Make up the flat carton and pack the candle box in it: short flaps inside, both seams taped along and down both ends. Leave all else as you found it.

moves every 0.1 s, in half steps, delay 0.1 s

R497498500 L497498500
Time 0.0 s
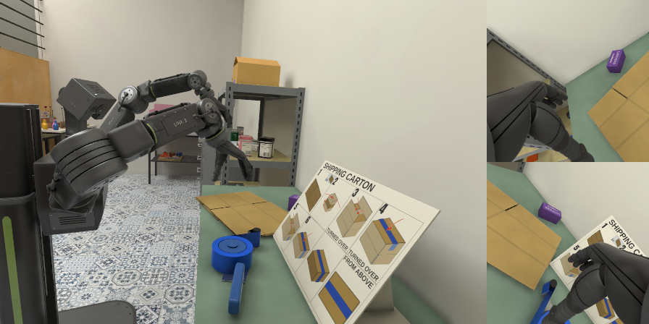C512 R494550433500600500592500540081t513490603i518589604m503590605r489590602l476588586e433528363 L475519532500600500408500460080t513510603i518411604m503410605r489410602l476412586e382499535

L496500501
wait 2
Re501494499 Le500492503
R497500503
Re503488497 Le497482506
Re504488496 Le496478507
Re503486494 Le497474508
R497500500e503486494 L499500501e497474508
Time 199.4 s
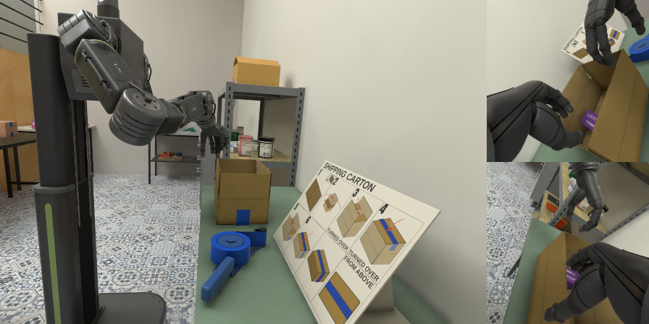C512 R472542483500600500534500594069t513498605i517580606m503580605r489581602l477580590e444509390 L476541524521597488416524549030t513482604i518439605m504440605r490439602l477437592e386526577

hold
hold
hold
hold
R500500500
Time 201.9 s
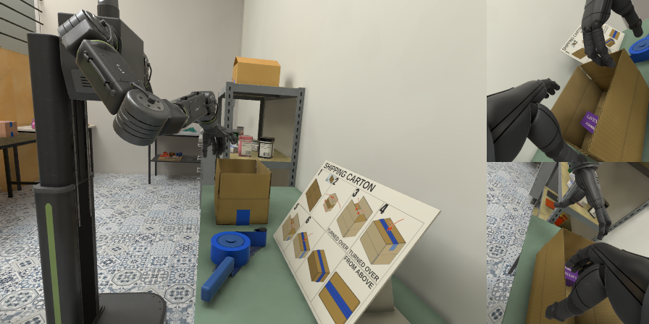C512 R474543484498600496537504593059t513503605i517575606m503574605r489574602l477573592e447509393 L479543522521597487417524550080t513531589i518390590m503389591r489389587l474396571e389527575

R588546517473532513500t499509500i500490500m500495500r500495500l500496500e567458569 L600574433501508499500
R561554512479524507500t500509500i501495500m500495500r500495500l500496500e547466552 L587576440500508497500
R531566506487516504500t500503500i501496500m500497500l500498500e521488532 L562586457
R508572500t500503500m500497500e503508520 L539592474
R486556497t500505499i500495499 L531570491
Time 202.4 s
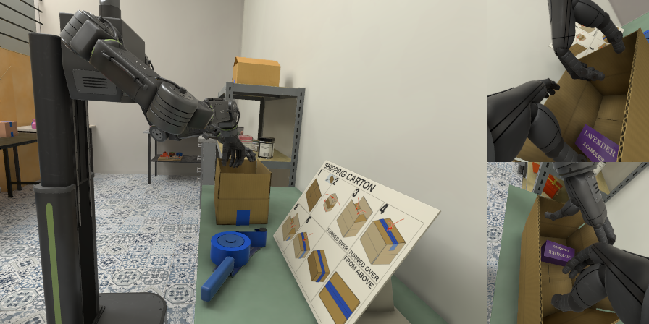C512 R490553487486597481553524581034t513516605i518562606m503563605r489562602l477564592e458503405 L498558510520597486419524554080t513531589i518390590m503389591r489389587l474396571e405531562

R466530495t500502500i500499500 L535532501
R450508493 L550502507
R443500492t500499500 L559488508
R463488495 L537480505l500499499
R493472499t501498500 L501468501l499498497
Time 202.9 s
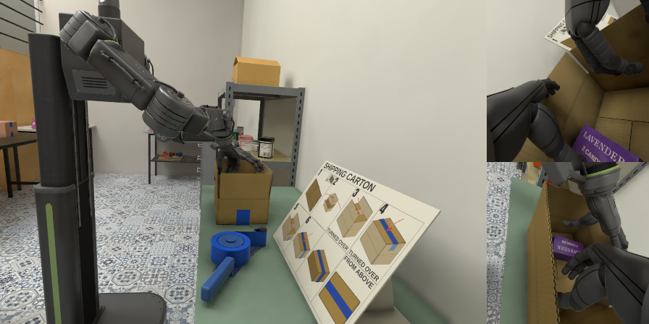C512 R484559486486597480555524580028t512520605i518560606m503561605r489561602l477563592e456506404 L507566510520597486420524555080t513531589i518390590m503389591r490389588l475396572e412530559

R510448496e517472494 L479448504
R511426489t502496500e527448484 L477428511r497497498l500499499
R506434486e525448483 L485436513r497497498
R501456490t502497500 L493458510r499499499
R500482494500500500500t500500501 L496482504
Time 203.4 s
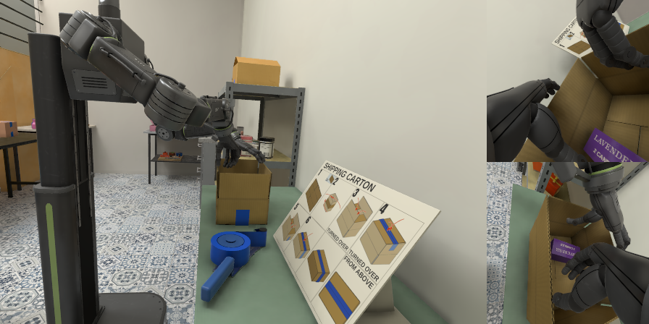C512 R484550484486597480555524580031t513517604i518560606m503561605r489561602l477563592e458500401 L507556511521597486420525554080t513531589i518390590m503389591r489389587l474395570e412529561

Rt500501500 Lr501501501
hold
Rt499501500
R497498500
hold
R497498500
L496500499
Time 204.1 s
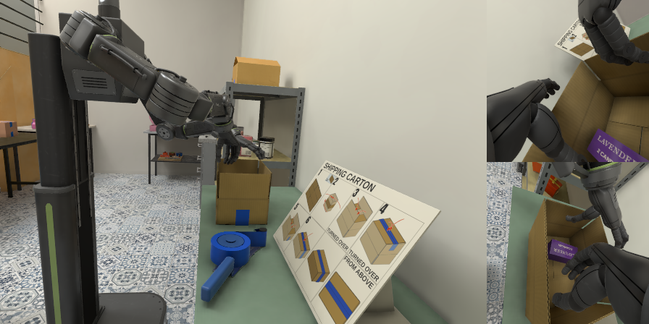C512 R484548484486597480555524580030t512518605i518560606m503561605r489561602l477563592e459498401 L506554512520597486420525554080t513531589i518390590m503389591r490389588l474395570e413529562

hold
hold
R497498500 L497498500
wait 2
R517500457523500486500 L509476534493498487500
R535502416544500470500 L517456565483496475500
R550504378561500459500 L524440592476496462500
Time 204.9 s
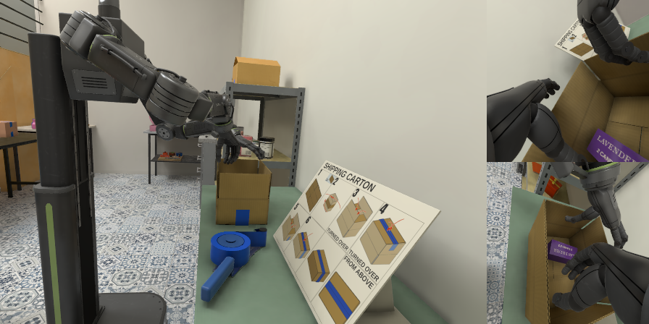C512 R485548483487598482555522581030t512518605i518560606m503561605r489561602l477563592e459498399 L506553512521597486420526554080t513531589i518390590m503389591r490389588l474395570e412529563

R552506365566500453500 L526438596473496459500
R549516371562500457500 L522466583479496465500
R542532389554500463500 L517502565483496475500
R532560425535502473500 L510544538490496484500
R520582460520502483500 L506566517
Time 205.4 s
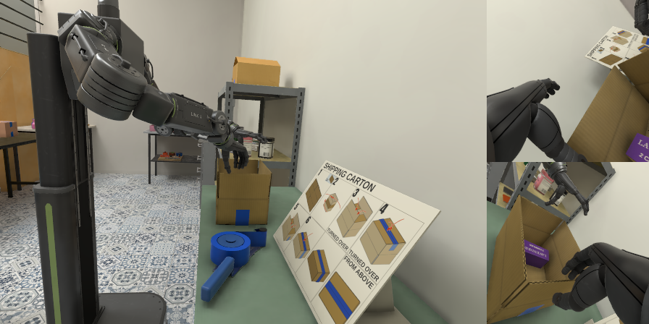C512 R495550461514596523553473580030t512518605i518560606m503561605r489561602l477563592e438495372 L512545528543586472428551547080t513531589i518390590m503389591r490389588l474395570e406525574

R507568501507502493500 L503554489500500497500
R497538534497498500500 L500526463500506500500
R495512554489494506500 L495508442500520500500
R493504564480488511500 L493504428501534501500
R495508568475486514500 L491514421506546506500
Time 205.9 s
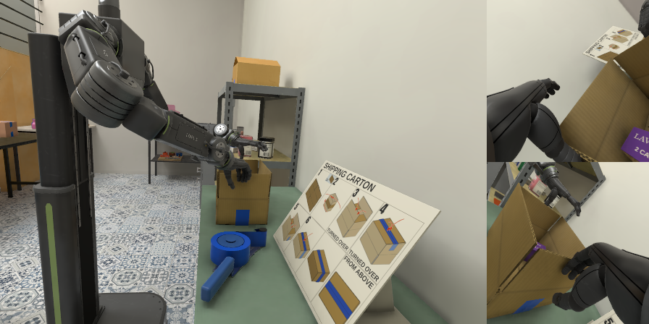C512 R498561461519594529551465578030t512518605i518560606m503561605r489561602l477563592e437500374 L513553526545584469431554547080t512531588i518390590m503389591r490389588l474395570e407526572

R495516568472482517500i500502500 L491526421511550511500
R492526562469482517500 L491536424516552515500
R490534555469482517500i500505501e558502569 L493546428520552517500t504500501
R489540545469482514500i501506501e551502568 L490554434523552517500
R489544537472484514500i501507501e546502565 L487558442524552515500t505500501
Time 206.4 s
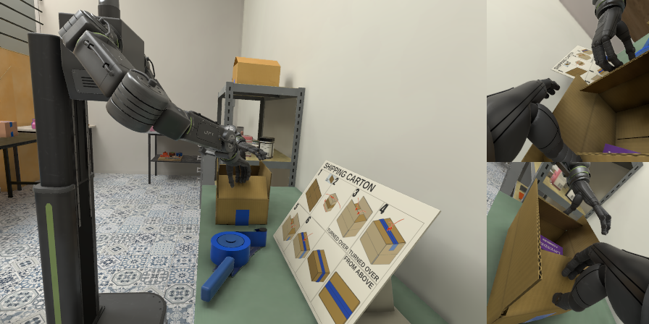C512 R497565472507599513545486588029t512518605i517557605m503561605r489561602l477563592e448502386 L511559511527589464447545572080t510531588i518390590m503389591r490389588l474395570e419523567

R492544528475488511500 L486560452524550513500
R492542520476492510500i501506501 L486560463526546511500
R493532513482494507500i501506501 L491564475528532514500
R494522506 L497564483533518515500
R496512504 L501560490535508518500
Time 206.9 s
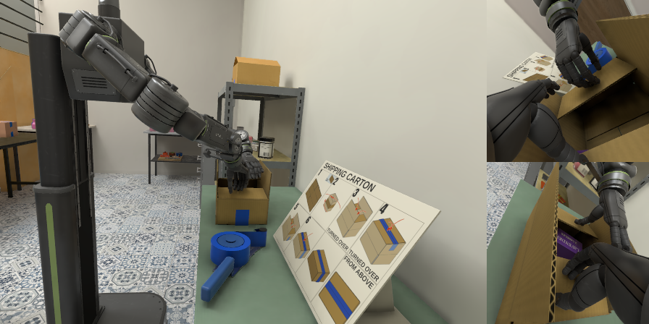C512 R495573477498600496538504592030t512518605i517561605m503561605r489561602l477563592e454503396 L508571502508597476471525592080t515532589i518390590m503389591r490389588l474395570e432519557

R497498500 L503548494535504518500t499500501
R490456501i501503500 L501530499526502514500
R486408503i501502500 Lt497499501
R482372504i500498500 Lt495499501
R472362506499500496500i499496500
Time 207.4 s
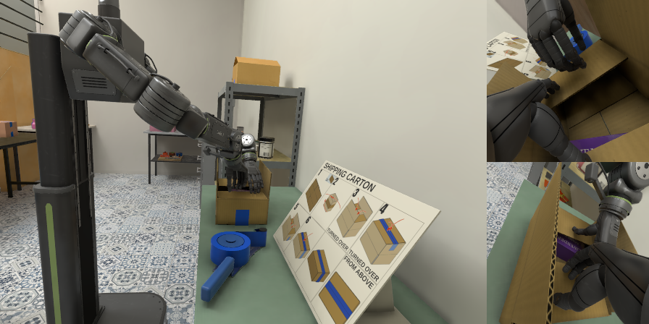C512 R494569478498600494537506593032t512518605i518565606m503561605r489561602l477563592e455501396 L509580501496600496473503596080t517532589i518390590m504388590r490389588l474395570e440514548

R446386512497496483500 Lt497499500
R415422520497492466500 Lt496499500m499502502
R381462529497488449500
R366486533498486439500 Lt495499500
R395494529501490450500 Lt495499500m499503502
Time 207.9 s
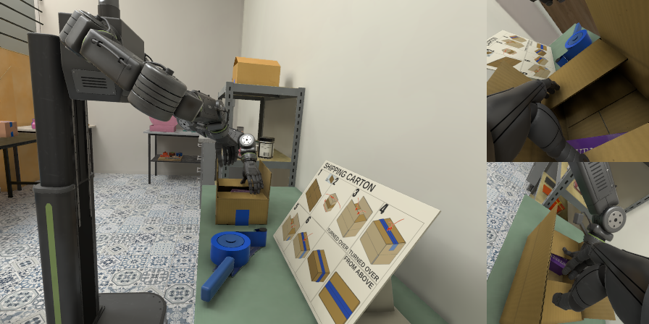C512 R483549480513599492535503594030t512518605i517561606m503561605r489561602l477563592e454497389 L509580501496600496473502596080t515531589i518390590m504388590r490389588l474395570e440514548

R439494519 Lt495499500
hold
Lt496499501
Lm499503503
Lm499504503
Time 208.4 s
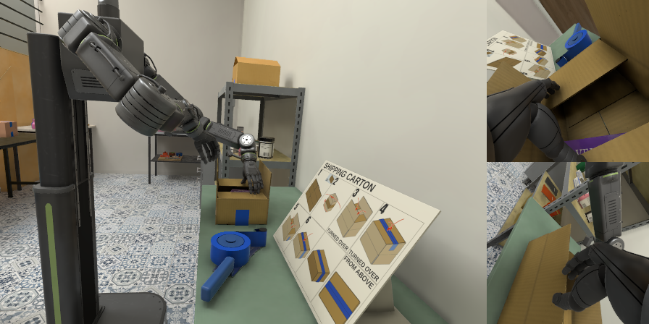C512 R471548484534594494531495595030t512518605i517561606m503561605r489561602l477563592e449504390 L508580501496600496473502596080t513531588i518390590m504388590r490389588l474395570e440514548

R494516506500498494500e500506506
R489544517499496484500
R496554521498496482500
R517538520 Lt498499501
R538520513 Lm499504502
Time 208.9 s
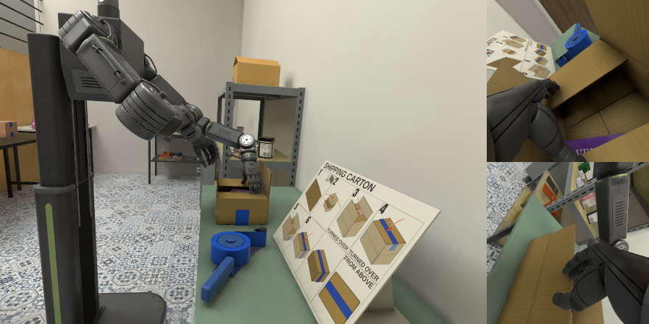C512 R470553486539592494529494596030t512518605i517561606m503561605r489561602l477563592e448507391 L508580501496600496473502596080t512531588i518390590m504389591r490389588l474395570e440514548

R555510510
R562514508
R567522507r500501501
R565534505500500500500 Lt499499501m499504502
R561544504r500503502
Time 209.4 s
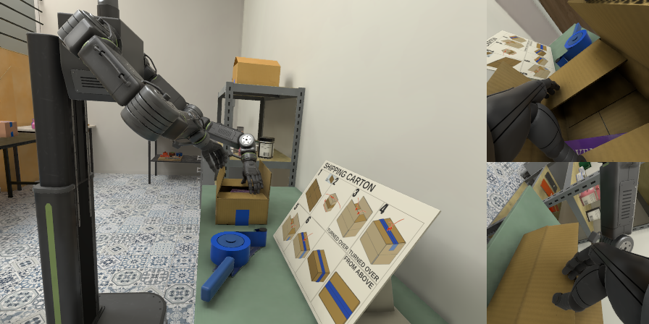C512 R480557488542590494528493596030t512518605i517561606m503561605r490559601l477563592e450507394 L508580501496600497473502596080t512531589i518390590m503389591r490389588l474395570e440514548

R554554503501500507500r500504502 Lm500505502
R542560503504498518500e517492520
R531562500509498531500r500504502
R521556498512498540500
R514548497512498542500 L499504501t499499501
